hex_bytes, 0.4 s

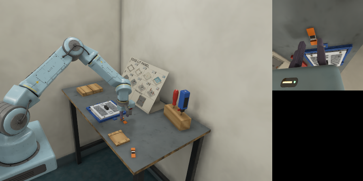R -56 635 969, -3 100 3, -79 0 -62, 32. Base. Camera 1481, 2 43 90, 100 -4 0

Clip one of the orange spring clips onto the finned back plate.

90080779A7FA49D7F68F4800800800
